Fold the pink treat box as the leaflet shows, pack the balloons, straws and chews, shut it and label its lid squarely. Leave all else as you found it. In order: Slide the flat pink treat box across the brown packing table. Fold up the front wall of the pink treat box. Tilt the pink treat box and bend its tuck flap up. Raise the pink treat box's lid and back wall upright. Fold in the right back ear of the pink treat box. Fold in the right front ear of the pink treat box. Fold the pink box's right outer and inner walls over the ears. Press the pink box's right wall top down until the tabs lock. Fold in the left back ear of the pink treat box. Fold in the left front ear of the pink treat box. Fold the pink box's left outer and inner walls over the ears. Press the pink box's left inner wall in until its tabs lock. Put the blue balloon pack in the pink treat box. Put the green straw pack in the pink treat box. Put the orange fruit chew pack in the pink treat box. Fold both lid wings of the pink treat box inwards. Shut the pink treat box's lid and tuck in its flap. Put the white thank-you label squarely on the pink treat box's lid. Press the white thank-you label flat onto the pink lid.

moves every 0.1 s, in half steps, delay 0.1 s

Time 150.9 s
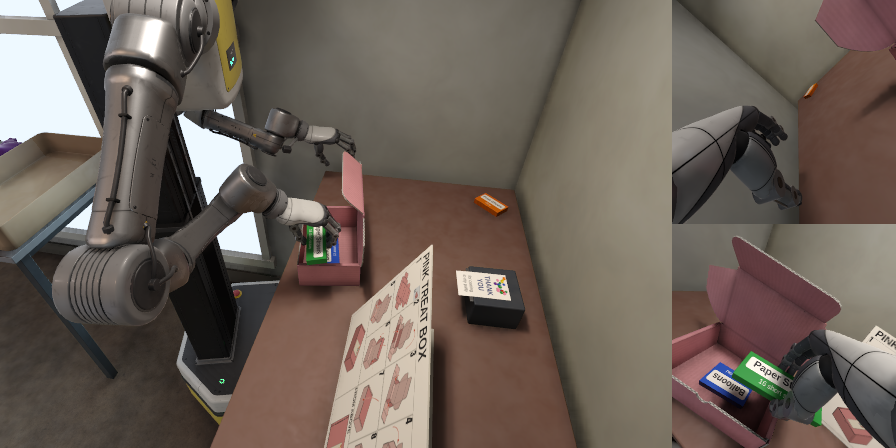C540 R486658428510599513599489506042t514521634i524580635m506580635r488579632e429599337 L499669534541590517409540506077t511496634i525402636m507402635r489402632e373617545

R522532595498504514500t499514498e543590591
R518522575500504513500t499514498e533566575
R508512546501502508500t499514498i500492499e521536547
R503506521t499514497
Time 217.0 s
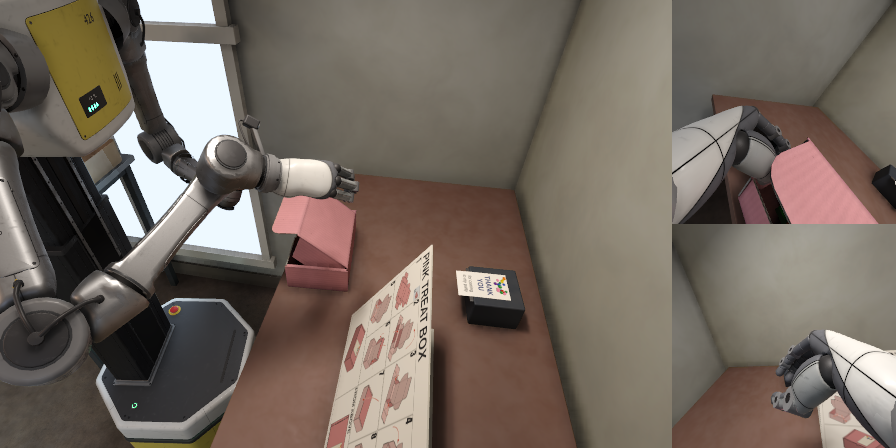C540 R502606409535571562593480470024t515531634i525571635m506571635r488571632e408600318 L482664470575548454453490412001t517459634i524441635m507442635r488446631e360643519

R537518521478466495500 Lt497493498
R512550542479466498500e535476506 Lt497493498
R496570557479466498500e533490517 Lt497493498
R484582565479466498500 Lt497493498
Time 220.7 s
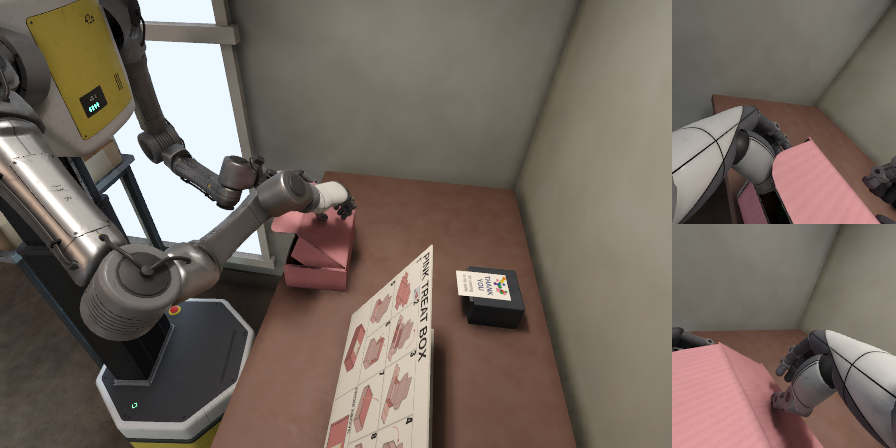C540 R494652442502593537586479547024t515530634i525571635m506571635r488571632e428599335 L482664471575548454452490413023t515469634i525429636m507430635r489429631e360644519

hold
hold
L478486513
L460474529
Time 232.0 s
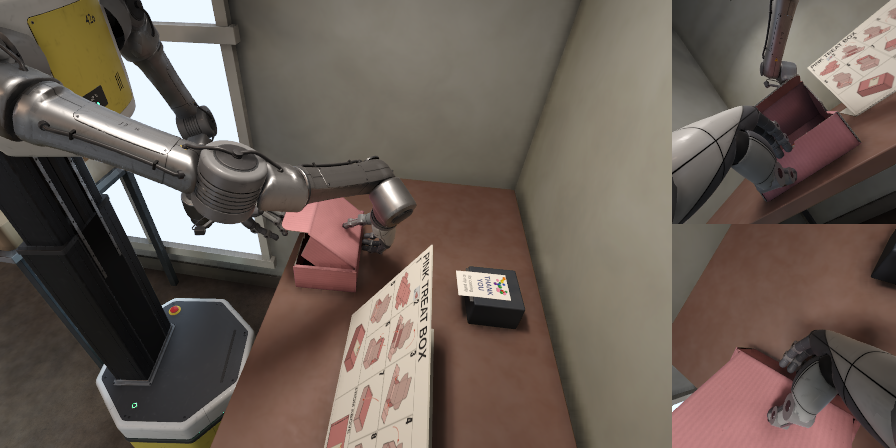C540 R511667440432556547567574510063t512511634i525590635m507590636r488591632e455584377 L456672447562578492423562511024t515469635i525429635m507430635r489429631e384637538

L488456505504500535500
L490456502506500536500
L493458499506500536500
L498458493506500536500e535502472
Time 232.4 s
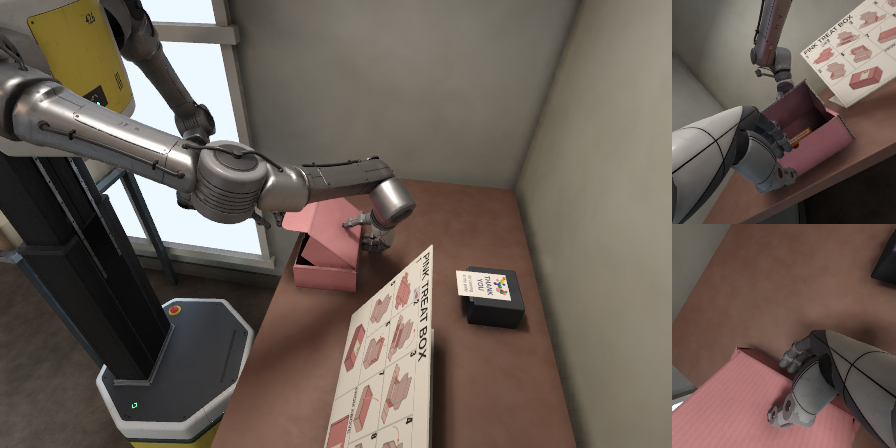C540 R511667440432556547567574510063t512511634i525590635m507590636r488591632e455584377 L453664448540592494409540513024t515469635i525429635m507430635r489429631e384637537

L501458490507500535500e547502463
L504460485506500534500
L506464484505500531500
L506472487505502522500
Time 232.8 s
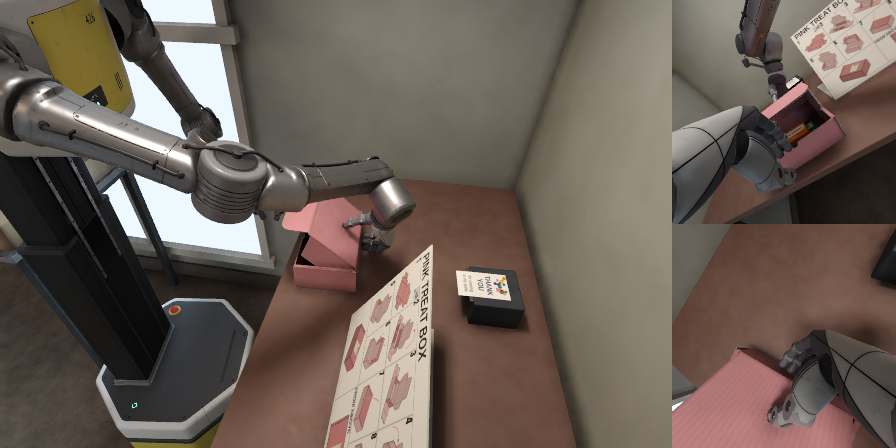C540 R511667440432556547567574510063t512511634i525590635m507590636r488591632e455584376 L453656446516599497402516514024t515469635i525429635m507430635r489429631e393638528

L502484491504502514500
L500492497
hold
hold
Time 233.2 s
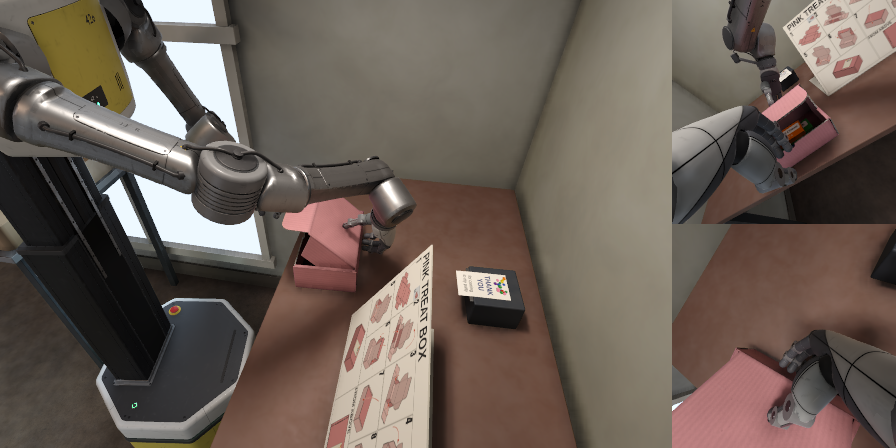C540 R511667440432556547567574510063t512511634i525590635m507590636r488591632e455584376 L454653444507600499401507515024t515469635i525429635m507430635r489429631e396638525

hold
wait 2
L500500500
hold
hold
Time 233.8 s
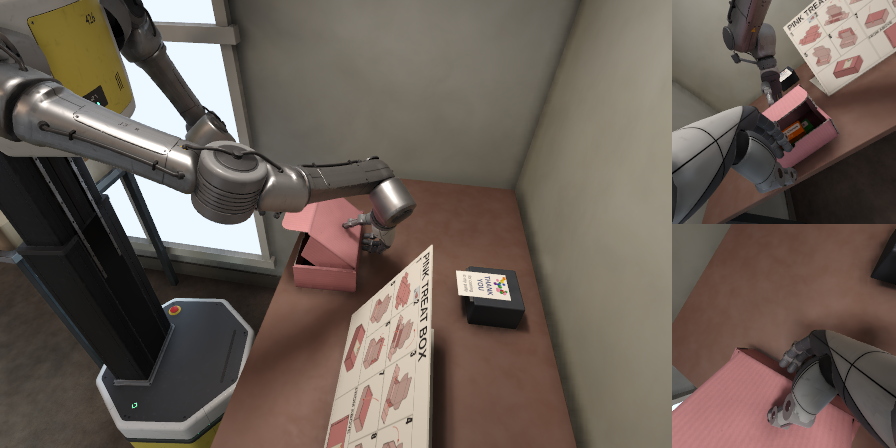C540 R511667440432556547567574510063t512511634i525590635m507590636r488591632e455584376 L454653445507600499401507515024t515469635i525429635m507430635r489429631e396638525

hold
R493498502 L507494498500498500500
R489498504500500497500 L515494497498496499500
R489498504500500494500 L513514498498498493500
R486502504498500493500 L507536501499500486500m500496501
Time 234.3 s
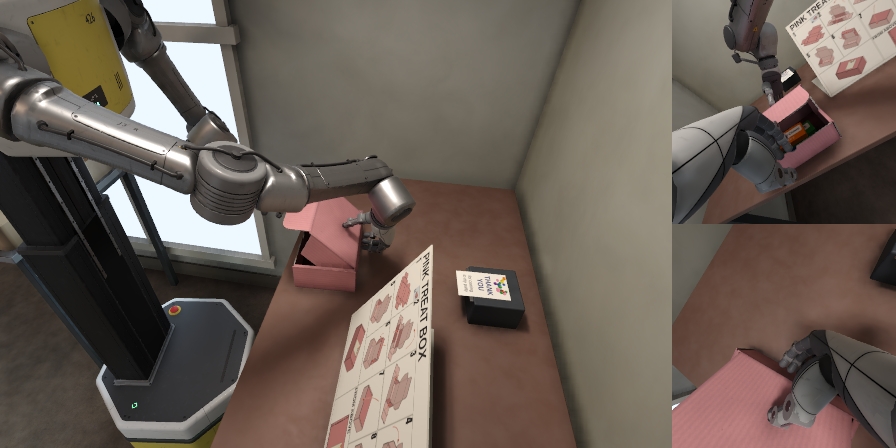C540 R511666440433557547568573510063t512511634i525590635m507590636r488591632e455583374 L456654444509600498401509513021t515469635i525429635m506434634r489429631e396638525

R486506504499500492500e500496482 L504542501497500485500m500494501e484500525
R487506502499500492500e499496483 L503536500498500487500m500492502e488498521
R490506502499500492500 L504530501498500487500m500492502e490498515
Rt500502500 L506530500498500487500m500492502
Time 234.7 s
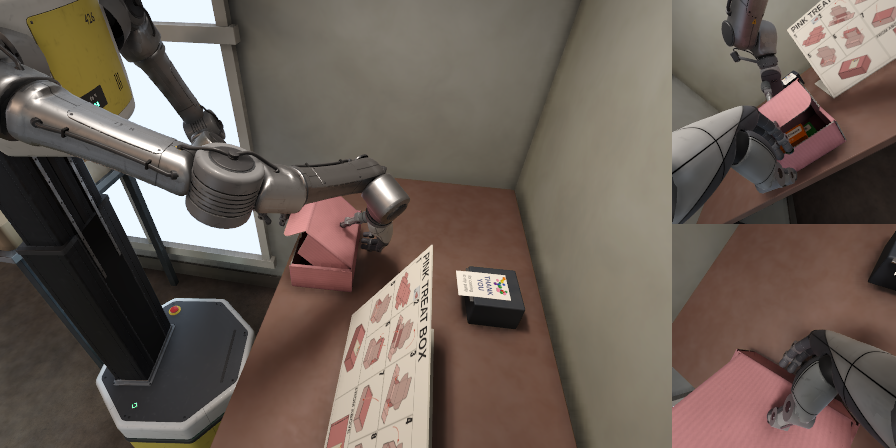C540 R510667440435560546571570509065t512509634i525590635m507590636r488591632e455582371 L457661444519598497403519513023t515470635i525429635m506432635r489429631e392638529

R492506501500500494500t501503500 L510534498497500482500
R492504501500500494500 L513536498498500480500
R492504501500500494500t501504500 L510526498498500487500m501494501
Rt501505500 L506510500
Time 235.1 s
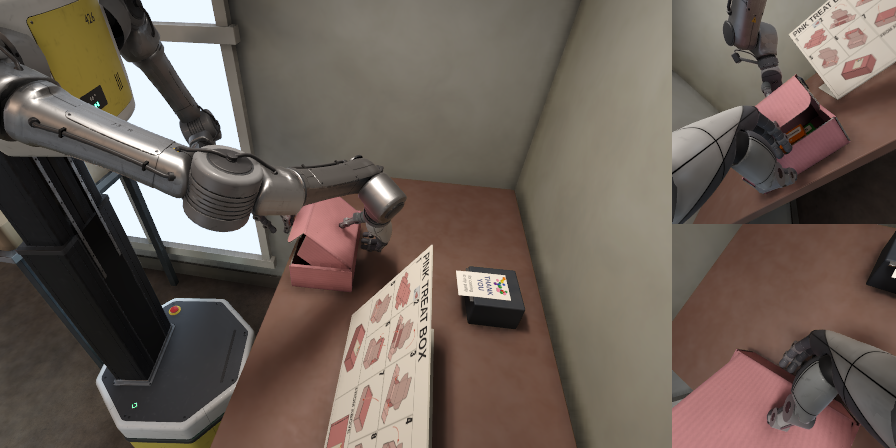C540 R510667440436562546573568509065t512509634i525590635m507590636r488591632e455582369 L459668444530595496405530512024t515470635i525429635m506429635r489429631e389638531

L502500501498502499500
Rt501505500
hold
Rt501506500 L503498500500500497500m500496501
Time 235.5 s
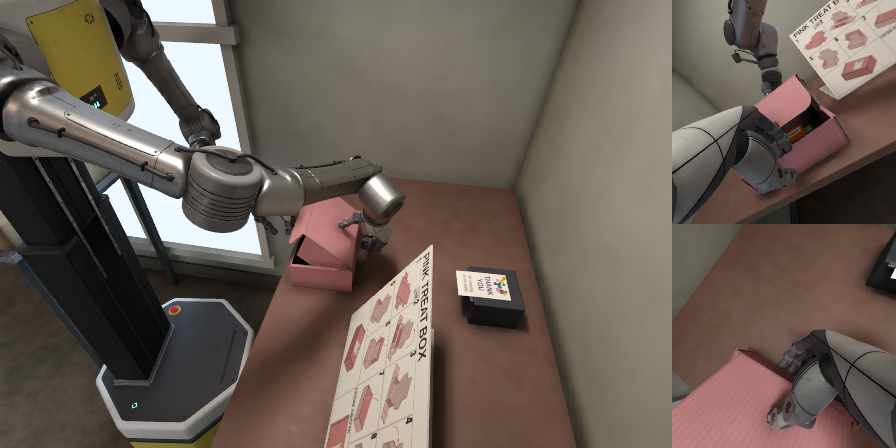C540 R510667440436562546573568509065t512509634i525590635m507590636r488591632e455582369 L459668444531595495406531513025t515470635i525429635m507428636r489429631e389638531

R492504501 L517500499499500486500m500497501
R489504501 L531504497497500476500
R486504504500502497500t501506501 L531510497497500476500e512496505
R485506503500502494500 L521516497497500482500m500495501
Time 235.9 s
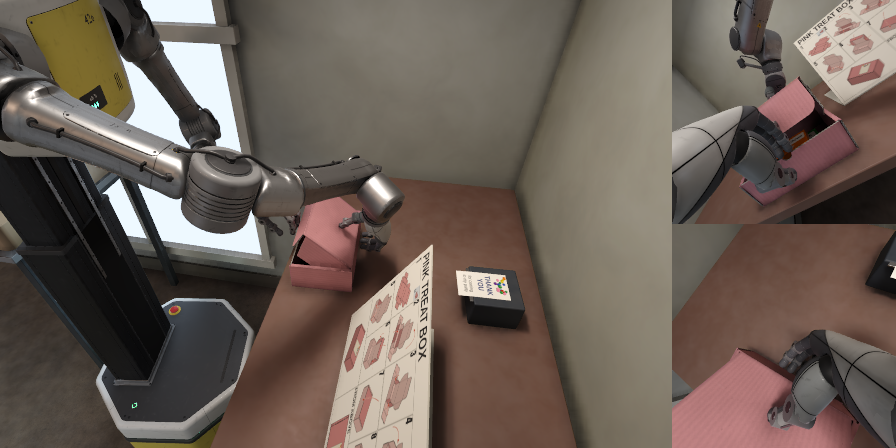C540 R509667440437562546573568509062t512512634i525590635m507590636r488591632e454582368 L464669443542590494410543512024t515470635i525429635m507430635r489429631e390638532

R485506503499502489500 L510518498
R486504501497500485500 L503518500
R487502502499500489500t500501500 L500510500498502499500
hold
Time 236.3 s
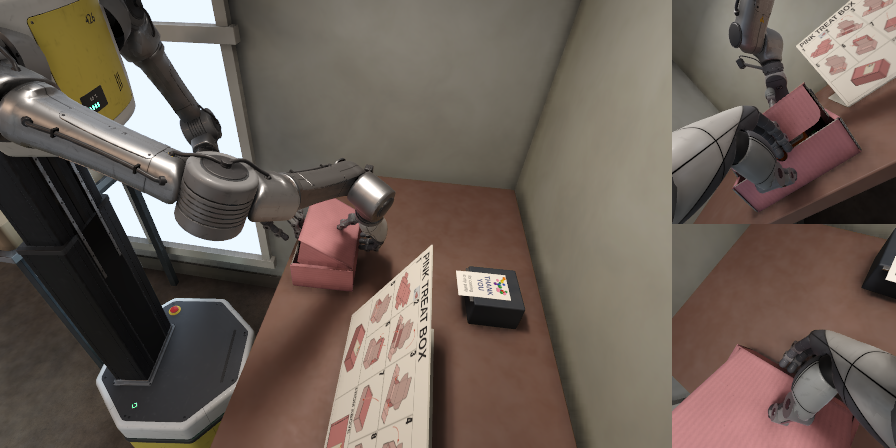C540 R507667440442567545578562508058t513516634i525590635m507590636r488591632e454581363 L466672443546588493412547512024t515470635i525429635m506430635r489429631e389638532

Rt500498500
Rt499497500 Li499501500
R496502502500500497500t499496500 Lm500494501
R495504503498500487500t499496500 L504500501
R492506504497502479500t499495500 L506500502
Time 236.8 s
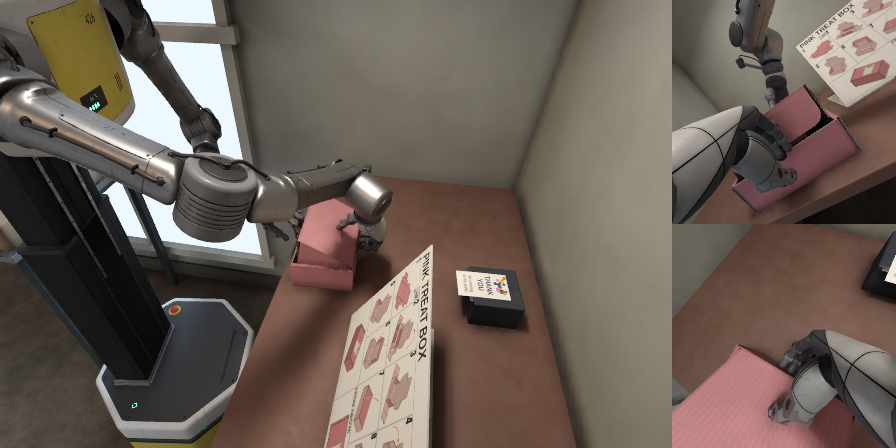C540 R507668441442568545579561508060t513514634i525590635m507590636r488591632e453581362 L466672443546588493413547512024t515470635i525429635m506430635r489429631e389638532

R488506505497502476500t499496500 L502500504i500501501
R483508504497500476500t499496500 L495500503m500494502
R485510503497500479500 L493500502
R485510503498500480500 L492498504
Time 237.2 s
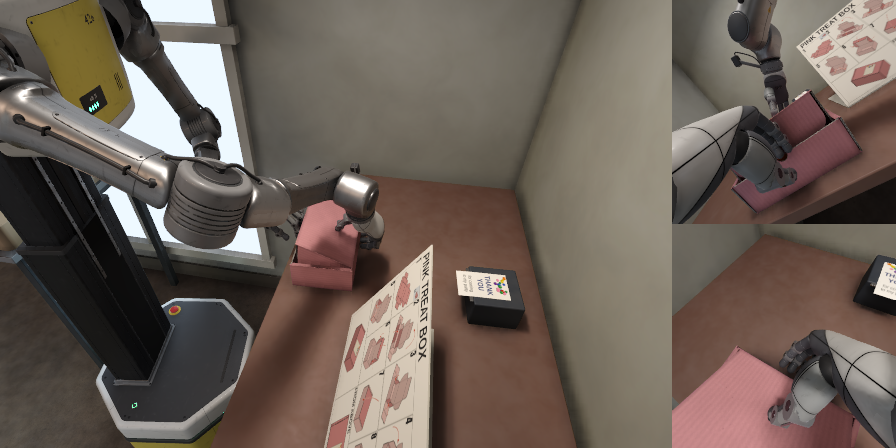C540 R507668441454577543587548506062t512512634i525590635m507590636r488591632e452580357 L466672444547588492413547512024t515470635i525428636m506430635r489429631e389638533

R486512504498500480500e487516484 L482492509i500502499
R487512502497500479500 L470486514
R487512502497500479500 L460482519m500493502
R489508501500500479500 L460482519i500499500e482496521
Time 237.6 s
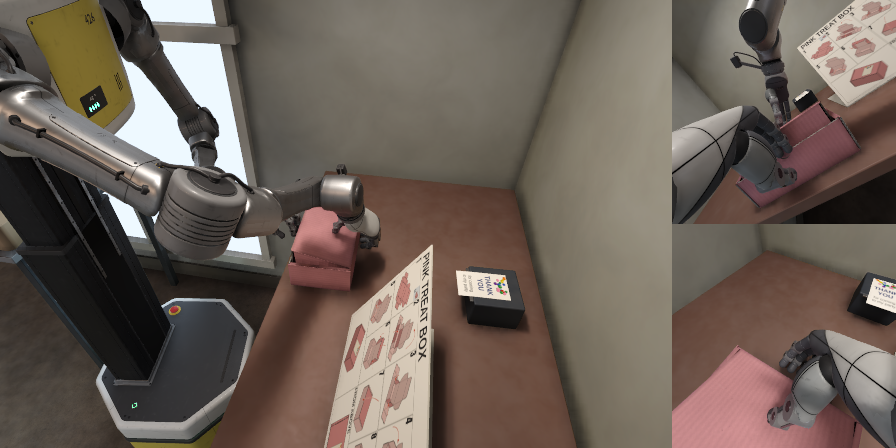C540 R506670441464584542593537505066t512508634i525590635m507590636r488591632e449583353 L461670446546588492413547512026t515470635i525430636m506425637r489429631e385638536

R492506501500500479500 L473488511m500503499
R492508501498500480500t500502500 Lm500505499
R493508502497500482500t501503500 Lm500505499
R496506502499500483500t501504500
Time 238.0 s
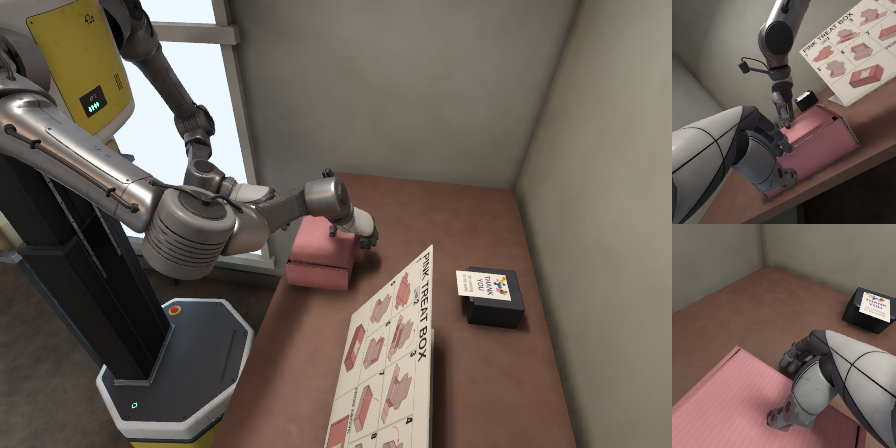C540 R505671441475588540597525505066t512508634i525590635m507590636r488591632e445590350 L457669447546588493413547512025t515470635i525429636m506427636r489429631e383637538

R496504502
Rt501505500
R497504500500502497500t501506500
hold
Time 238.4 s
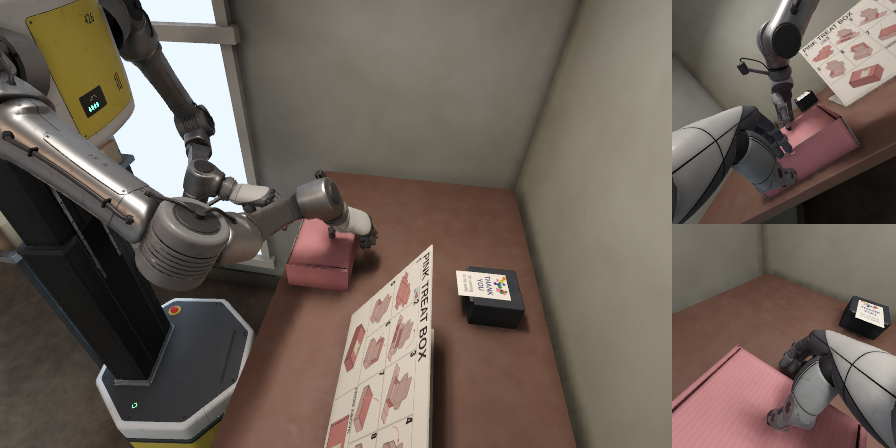C540 R505671441480590540598520505066t512508634i525590635m507590636r488591632e444591350 L457669447546588493412547512024t515470635i525429636m506429636r489429631e383637537

Rt501506500
Rt501507500 L499498502
R499502502
R499486502t501507500
R498464499t501507500e508476488 Lt500501500i500499500m500499500r500499500
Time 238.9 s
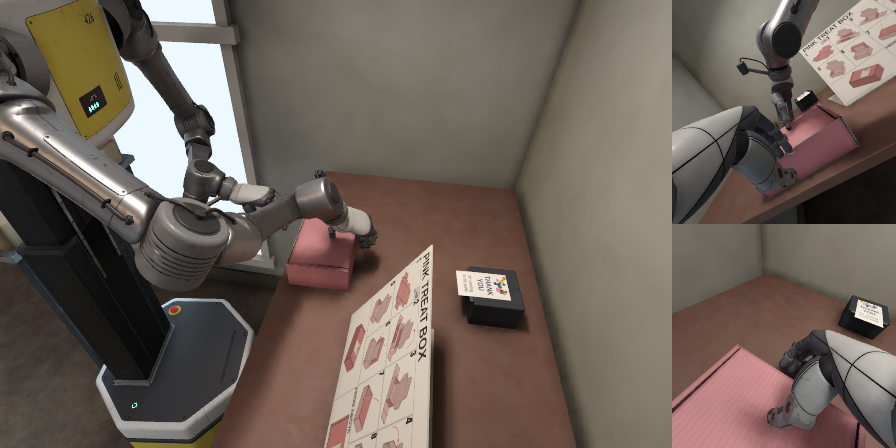C540 R505671441480590540598519505061t512513634i525590635m507590636r488591632e444591349 L457669448546588493412547512024t515470635i525429636m506429636r489429631e383637538

R489430491498498499500t500501500 L500492500t500503500i500497500m500497500r500497500
R477408483496498502500t500501500i500498500m500498500r501498500 L499484502
R461408488493496505500t501504501i500495500m500495500r501495500 L500480503501500498500
R450418497489494509500t501507501i500492500m500491500r500492500e518430481 L500482503
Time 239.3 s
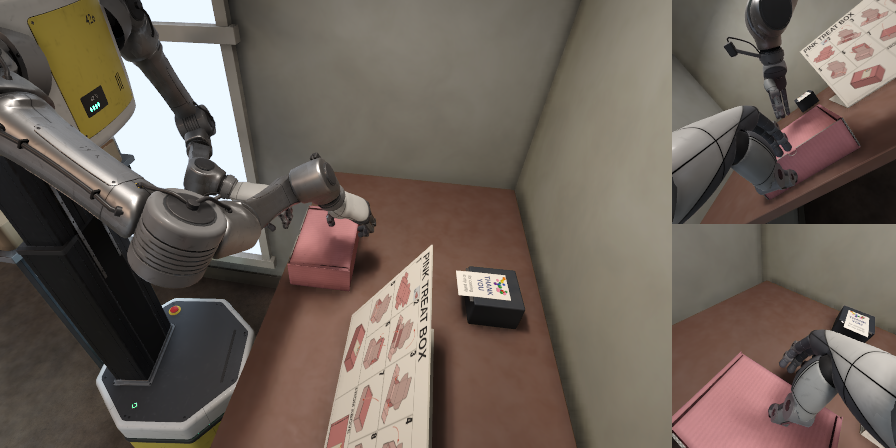C540 R501655439480591537598520505055t513516634i525588636m507588636r489588632e445580342 L457666448546588493413547512029t515472635i525426636m506426636r489426631e384637538

R446432504488492511500t501509500i500490500m500490500r500490500e522432492 L503482503
R449438507487494510500t501509500i500489500m500489500r500489500e521438500 L503482503
R451444508487494510500t501503500i500495500m500495500r500494500e520444504 L502482504
R451440508487494510500t500503500i500495500m500496500r500496500 L502482504
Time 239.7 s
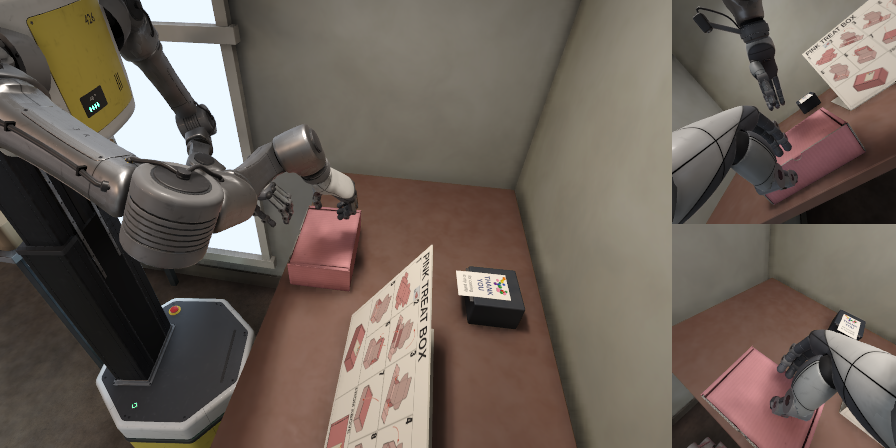C540 R491642440473592529596526507034t515526634i525576636m507576636r489576632e449568341 L458663448547588493413547513030t515473635i525426636m506426636r489426631e385637538

R449442507488492511500t500505499i499496499m500498499 L500482503
R449440507489492509500t500501500i500498500m500498500 L502482501
R449442507488494508500 L502482501
R451442506487494510500t500499500 L503482503
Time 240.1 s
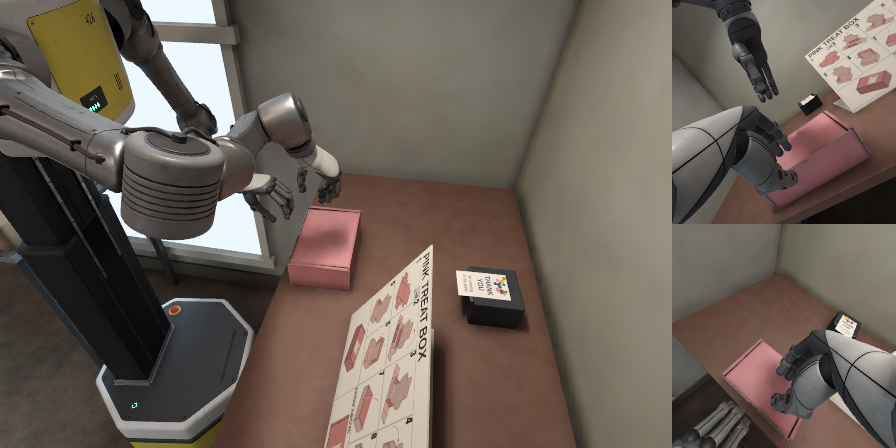C540 R481630440467592520594532509030t515528634i525574635m507574635r489575632e452558342 L459659449547588493413547513030t515473635i525426636m506426636r489426631e385637538

R449442507488494511500 L502482504
R451442508488494511500e514440517 L500484503e513494503
R449442507487494510500 L500482503
R452446507488494508500 L502482501
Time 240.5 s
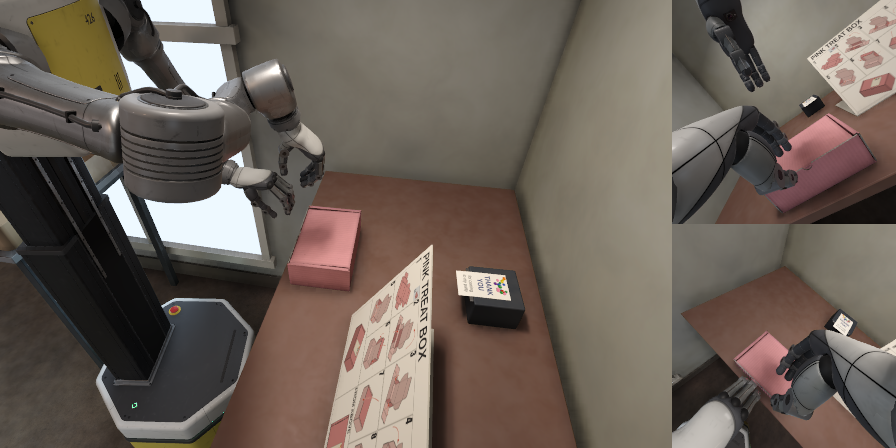C540 R471619441461591511592538509030t515528634i525574636m507574636r489575632e454547345 L460656449547588493413547513030t515473635i525426636m506426636r489426631e387636539

R468464504492496506500
hold
hold
hold
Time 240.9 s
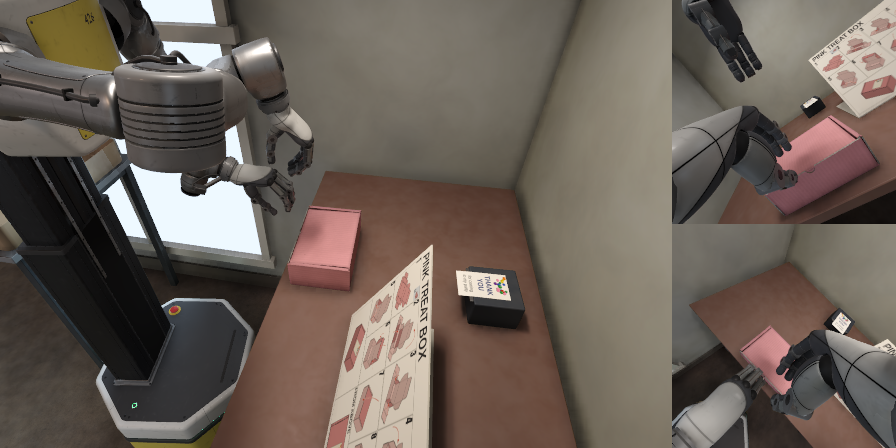C540 R467615441458591507591541509030t515528634i525574636m507574636r489575632e455543347 L460655450547588493413547513030t515473635i525426636m506426636r489426631e387636539

B502498501
B508491505
B517481510
L503500497 B526470516
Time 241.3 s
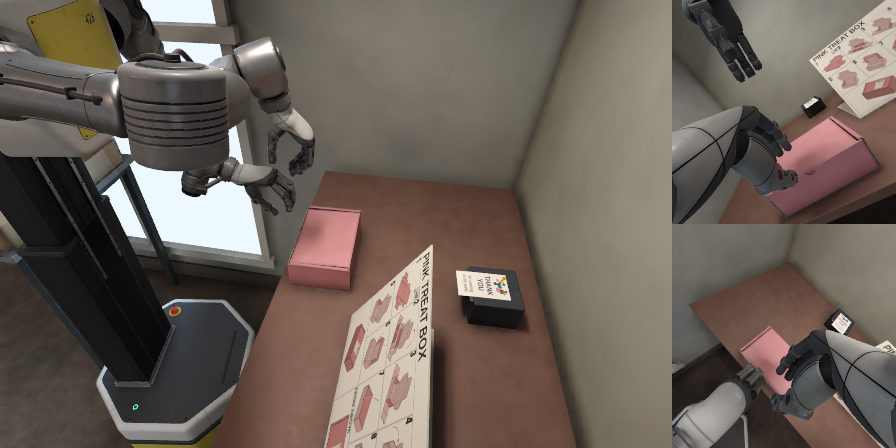C540 R469614441458591506591541510030t515528634i525574636m507574636r489575632e460543345 L462654448547588493413547511030t515473635i525426636m506426636r489426631e389636536

B533462520
B539456523
B543452525
B544450527
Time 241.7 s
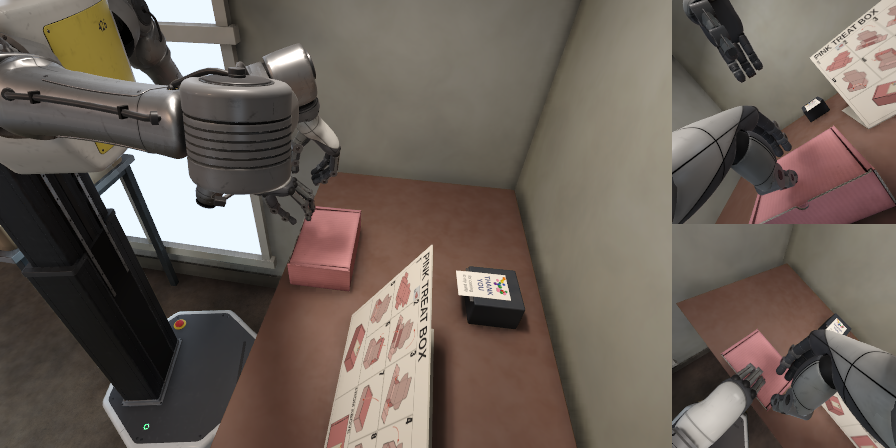C540 R486615429458590504590541516030t515528634i525574636m507574636r489575632e481543334 L478655437547588497412547506030t515473635i525426636m506426636r489426631e399636521

B543451527
B541454525
B537459522
B530467518
